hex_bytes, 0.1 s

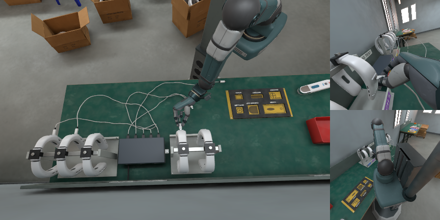R 49 807 210, -5 51 -86, -100 -5 4, 0, tips 15 36 124, 16 57 126, 7 45 63. Base. Camera 989, -3 94 33, 100 3 0

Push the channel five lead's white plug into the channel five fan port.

7FF7FC8087E487C818FFF800800800800800800800800800800800800
